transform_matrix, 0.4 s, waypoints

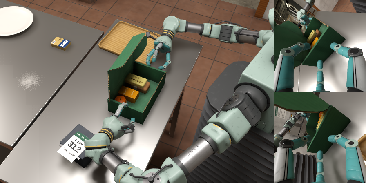R 519 17 955, -24 93 -29, 3 -29 -96, 51, tips 0 -34 145, 29 16 145, -29 17 145. L 440 330 956, 21 -93 -32, -91 -6 -41, 62, tips 0 39 147, 33 -19 146, -34 -20 146. Base. Camera -50 920 2019, 38 -52 -77, -79 -62 3
right matrix: 0.971 0.028 -0.236 0.519 0.233 -0.293 0.927 0.017 -0.043 -0.956 -0.291 0.955; gripper: 0.051; thumb: 0.000 -0.034 0.145; index: 0.029 0.016 0.145; middle: -0.029 0.017 0.145
left matrix: -0.360 -0.910 0.207 0.440 -0.372 -0.064 -0.926 0.330 0.856 -0.410 -0.316 0.956; gripper: 0.062; thumb: 0.000 0.039 0.147; index: 0.033 -0.019 0.146; middle: -0.034 -0.020 0.146
base: 0.000 0.000 0.000

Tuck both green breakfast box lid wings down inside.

right matrix: 0.969 -0.175 -0.177 0.538 0.091 -0.411 0.907 -0.024 -0.231 -0.895 -0.382 0.987; gripper: 0.060; thumb: 0.000 -0.038 0.147; index: 0.033 0.019 0.147; middle: -0.033 0.019 0.147
left matrix: -0.779 -0.602 0.176 0.405 -0.363 0.204 -0.909 0.358 0.512 -0.772 -0.377 0.985; gripper: 0.060; thumb: 0.000 0.038 0.147; middle: -0.034 -0.019 0.147
